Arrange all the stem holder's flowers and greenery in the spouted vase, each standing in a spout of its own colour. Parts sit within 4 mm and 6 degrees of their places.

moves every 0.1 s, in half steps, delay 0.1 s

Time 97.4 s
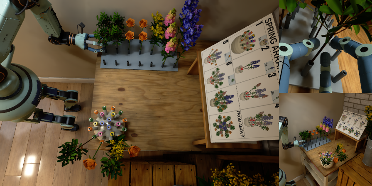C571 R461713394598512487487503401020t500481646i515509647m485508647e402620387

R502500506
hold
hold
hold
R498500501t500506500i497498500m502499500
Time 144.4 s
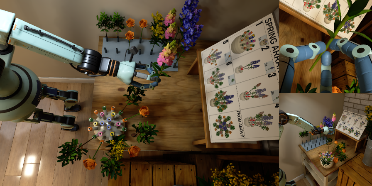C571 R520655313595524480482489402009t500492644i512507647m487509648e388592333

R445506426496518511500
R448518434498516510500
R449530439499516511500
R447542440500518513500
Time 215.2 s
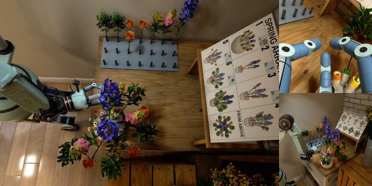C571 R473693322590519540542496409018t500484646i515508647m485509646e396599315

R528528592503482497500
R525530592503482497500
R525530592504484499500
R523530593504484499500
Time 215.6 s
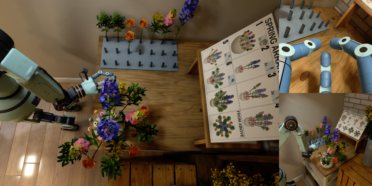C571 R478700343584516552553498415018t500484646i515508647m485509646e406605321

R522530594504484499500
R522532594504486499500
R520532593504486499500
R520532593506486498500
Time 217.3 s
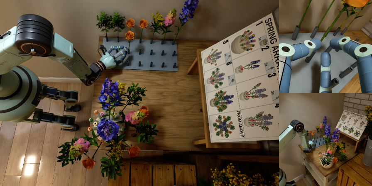C571 R490714387572510568568502427018t500484646i515508647m485509646e423623341

R529500522
R528500524
R520500517
R512502511
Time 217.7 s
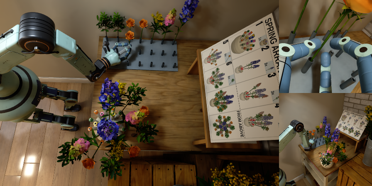C571 R496713392573510568568502427018t500484646i515508647m485509646e424624344

R505502506
hold
hold
hold
R497498503
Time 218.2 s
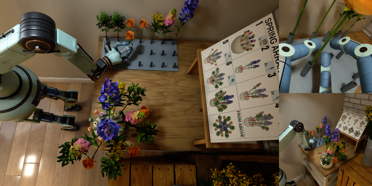C571 R496714392573510568568502426018t500484646i515508647m485509646e424625344

R494498505
hold
hold
hold
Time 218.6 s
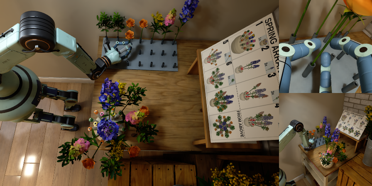C571 R496713393573510568568502426018t500484646i515508647m485509646e424624345

Rt500508498i497498500m501499500
Rt500510496
Rt500510496
Rt500510495
Ri497497499m501499501
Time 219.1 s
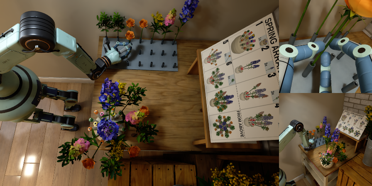C571 R496713393573510568568502426011t500491644i513508647m486509647e424624345

Rt500508496i497495497m502498500
Ri496493497m503496500
Ri497491497m503495499
Ri496491497m503494498
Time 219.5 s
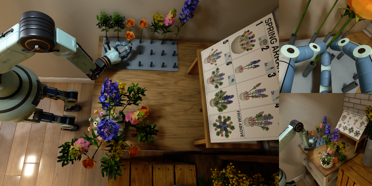C571 R496713393573510568568502426009t500493644i512508647m487508648e424624345

hold
hold
R500488500
R500474500
R500460500
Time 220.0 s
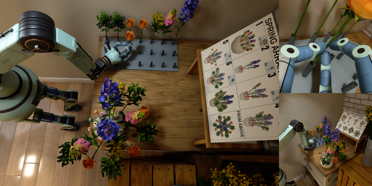C571 R496712393573510567568502426009t500492644i512508647m487508647e422622344

R501450502
R500452500
R498460494
R489470478497500497500
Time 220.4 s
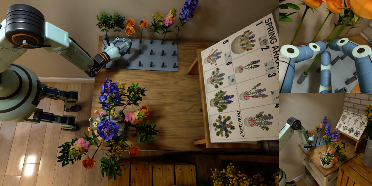C571 R496702393573510568568502426009t500492644i512508647m487508647e416614343

R477478460495500494500i500498499m499500499
R463482437491498489500i499498499m497500500
R453484419488498486500i499497498m496500500
R450484409486498483500i498494497m496497499
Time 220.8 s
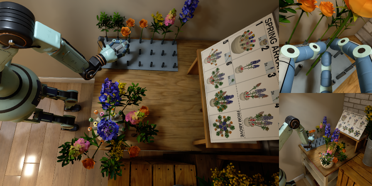C571 R490697382573510567568495427011t500494643i512509647m486510647e412609336

R447486406486498483500i498492497m498494498
R444486406486498483500i497491497m500493498
R446484407486498483500
R444484409485498482500
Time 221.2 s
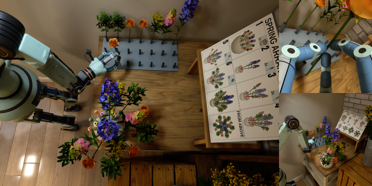C571 R478694362574508567567478429010t500493643i512509646m485509646e407605325

R444486409485498482500
R443486407483500483500
R446486407484500484500
R444486409486500483500
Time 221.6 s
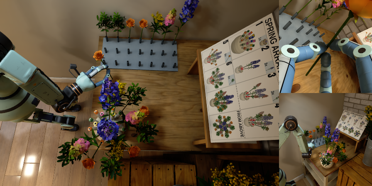C571 R466690342574506566563462433010t500493643i512508646m485509646e400602314

R443486407486500483500
R443484407484500484500
R445484410486500486500
R452488418487500488500
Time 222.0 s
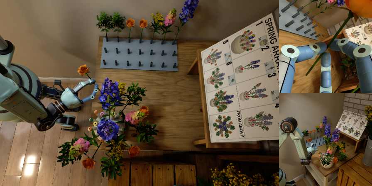C571 R453687321575505566558447438010t500493643i512508646m485509646e393601303

R459492430489500491500
R479498453494500492500
R492504472496500495500
R500504487
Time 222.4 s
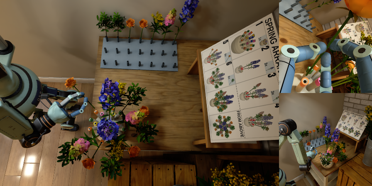C571 R446685308576504565553439441010t500493643i512508646m485509646e389602297

hold
hold
hold
R503502500
R504504499500502503500
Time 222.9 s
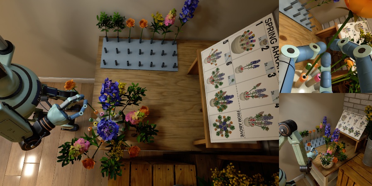C571 R446686307576504565553439441010t500493643i512508646m485509646e389602297

R506504498500502506500
R504502499501502504500
R506504498500502503500
R505508496
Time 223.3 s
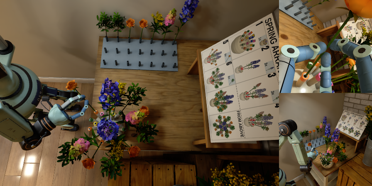C571 R447687307577506564554441440010t500493643i512508646m485509646e389602297

R505508496
R505508496
R506510495
R505510493
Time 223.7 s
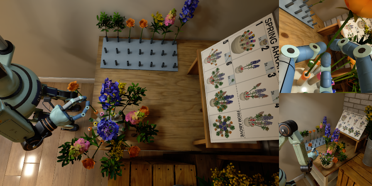C571 R449688306577506564554441441010t500493643i512508646m485509646e391603296

R503508495
R503508495
R505508496
R505510496
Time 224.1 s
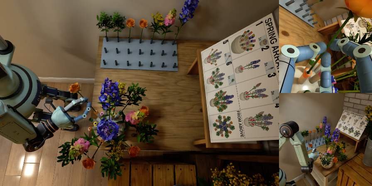C571 R450690305577506564554441441010t500493643i512508646m485509646e392605294

R505510496
R505508493
R505508493
R505508496
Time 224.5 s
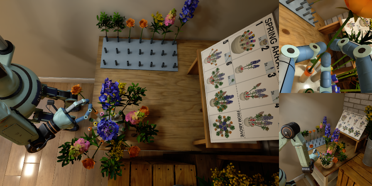C571 R451692304577506564554441441010t500493643i512508646m485509646e393607293

R505508496
R505508496
R503510495
R503510495
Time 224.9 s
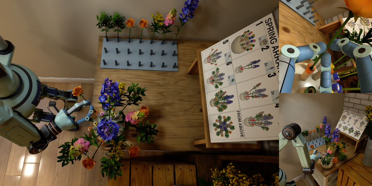C571 R452694303577506564554441441010t500493643i512508646m485509646e394609291

R505508496
R505508496
R505508496
R505508496
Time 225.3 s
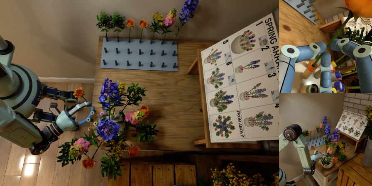C571 R453696302577506564554441441010t500493643i512508646m485509646e395610290

R500500500
hold
hold
hold
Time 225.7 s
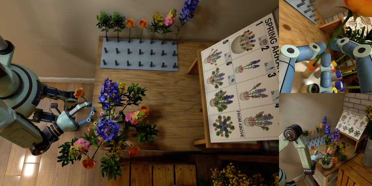C571 R453696302577507564554441441010t500493644i513508647m486509646e395610290

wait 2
R502500499t500506497i499499500m501499501
R502498499t500503498m500499500
Rt500499500i501500500m499500500
Rt500498500m498500499
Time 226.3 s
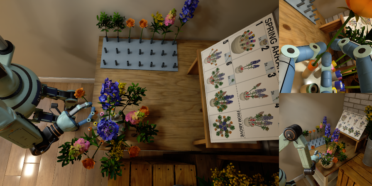C571 R453696302577507564554441441012t500492644i513509647m486510647e395610290

hold
hold
Ri501500500
hold
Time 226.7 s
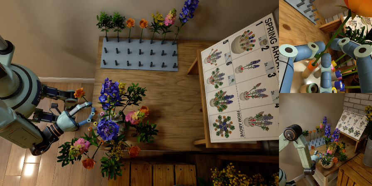C571 R453696302577507564554441441014t500490644i513509647m484510646e395610290

R493500495
R484500487i501499499
R477500485
R475502489502500499500i500499500m501499500
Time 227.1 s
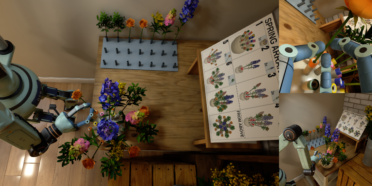C571 R450696300577507564554441441014t500491644i514508646m484510646e394610289

R476512509503498500500t500496501m502498500
R477526532507496502500t500495502
R482534559511496504500t500494503
R492534580512496505500t500496502
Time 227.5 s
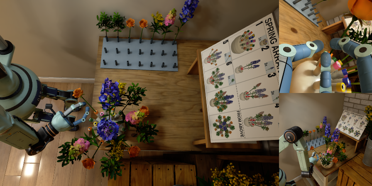C571 R445701306576504565556445438015t500486645i514508647m486508646e396613286

R505530593511496507500
R518526600511494507500
R528522602509494508500
R535516598509496511500
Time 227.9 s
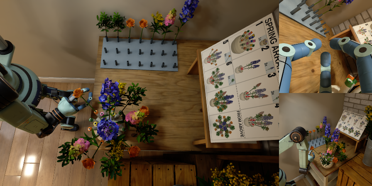C571 R448706328573503568561453436017t500484646i514508647m486508646e407618293

R537512597509496511500
R540510597508496509500
R541508599508494509500
R541506599508492509500
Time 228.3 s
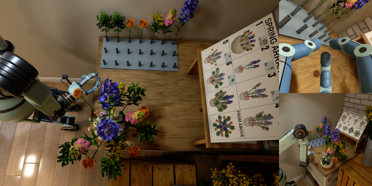C571 R456709349570504571567462436017t500484646i514508647m486508646e416620309

R541502599509490511500
R543500597511490509500
R545498590511488509500
R545498582509486511500
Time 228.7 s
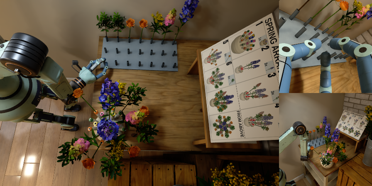C571 R465710371564503577574471440017t500484646i514508647m486508646e421621325

R549498574509484511500
R551498567507482512500
R560498559506480513500
R575496555506478513500
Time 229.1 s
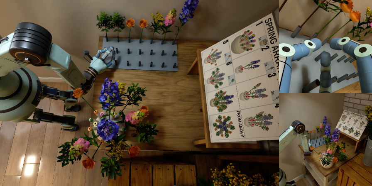C571 R476709386552504585584482449017t500484646i514508647m486508646e423622333

R587496547505476512500
R599498540503474513500
R607502531503474516500
R609506521503472516500
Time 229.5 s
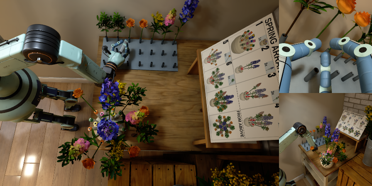C571 R495710396534505594594492466017t500484646i514508647m486508646e429632336

R599510516502472514500
R581516513499476514500
R554514512499482511500
R532512510498490507500
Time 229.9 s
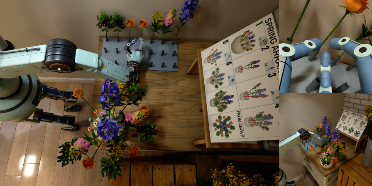C571 R512713400514507599599503485017t500484646i514508647m486508646e436652337

R514506507498496504500
R505502503
hold
hold
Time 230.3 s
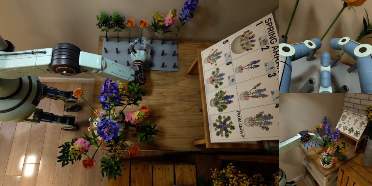C571 R514714401512508599599504487017t500484646i514508647m486508646e437655337

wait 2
R501500504
R503498513
R505498525
R506498532500500497500
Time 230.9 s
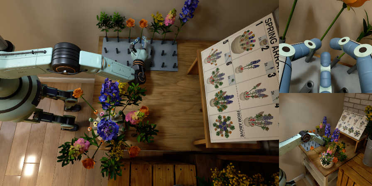C571 R514713404512508599599504487017t500484646i514508647m486508646e437655339

R507500536
R506502535499500498500
R503502526
R501502517
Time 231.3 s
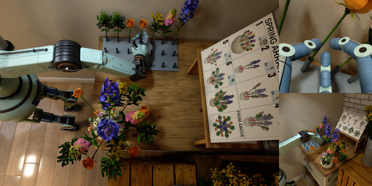C571 R515713411512509599599503488017t500484646i514508647m486508646e438657342

R502500509
hold
hold
hold
R497500500
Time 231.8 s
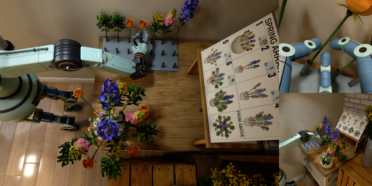C571 R516713412512509599599503487017t500484646i514508647m486508646e438657343

R494500500
R493500501
R493502501
hold
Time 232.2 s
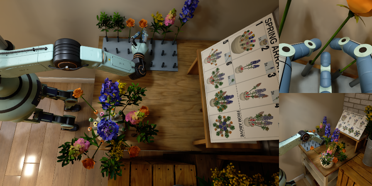C571 R514714412512509599599503487017t500484646i514508647m486508646e437656343

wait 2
Rt500508498i498499500
Rt500510496
Rt500510496
Rt500510495i498498499
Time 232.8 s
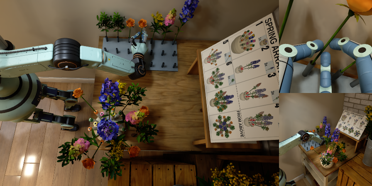C571 R514714412512509599599503487012t500490644i513508647m486509646e437656343

Rt500510496i497496499m502498501
Rt500509495i496494498m502496500
Rt500509495i496492497m502495500
Rt500509495i496491497m502494499
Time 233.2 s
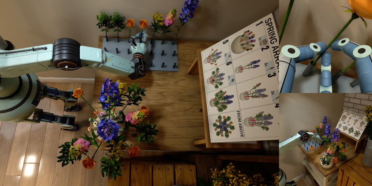C571 R514714412512509599599503487010t500493644i512509648m487509647e437656343

R500500500m502493498
hold
hold
R500488500
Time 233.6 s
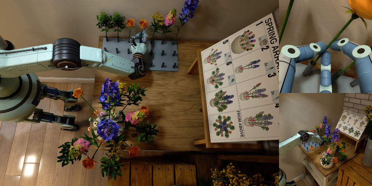C571 R514714412512509599599503487009t500493644i512509648m487508647e437656343

R500474500
R500460500
R500452500
R502452499
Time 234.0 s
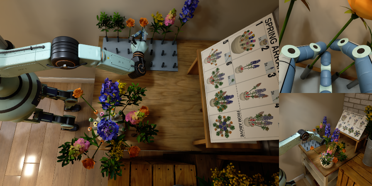C571 R514707412513509599599503487009t500493644i512509648m487508647e436650343

R500460497500502500500
R500472487499508496500
R499484474499516493500
R499494462501524492500
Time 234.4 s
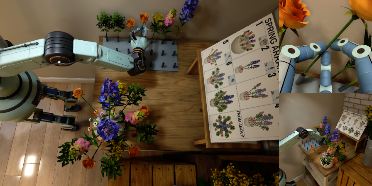C571 R514700410517509598599501483009t500493644i512509648m487508647e433641342

R500500453499530490500
R499502449497534487500
R499502449495534488500
R502500449495534488500
